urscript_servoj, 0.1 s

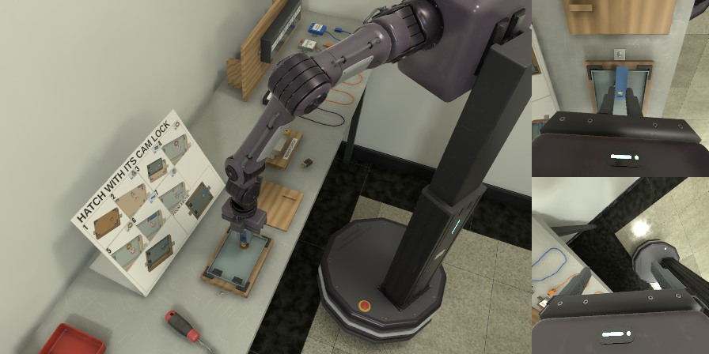R joints 96 80 -120 109 -66 -7 -153, 375 -398 1038, 0 0 -100, -100 0 0, 110. L joints 41 103 -111 92 -21 6 18, 120 603 925, -1 2 -100, -90 -43 0, 19. Torso joints 939. Base. Camera -464 971 2025, 51 -38 -78, -60 -80 1
servoj([1.6794, 1.4011, -2.1013, 1.8953, -1.1566, -0.1145, -2.6777]) # right
rq_move(0) # right
servoj([0.7148, 1.7954, -1.9448, 1.6123, -0.3607, 0.1084, 0.3091]) # left
rq_move(210) # left
set_torso([0.939])
set_base([0.000, 0.000, 0.0000])

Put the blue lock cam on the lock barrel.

servoj([0.7114, 1.7761, -1.9544, 1.5975, -0.3471, 0.1085, 0.3172]) # left
rq_move(255) # left
set_base([0.000, 0.000, -0.0002])
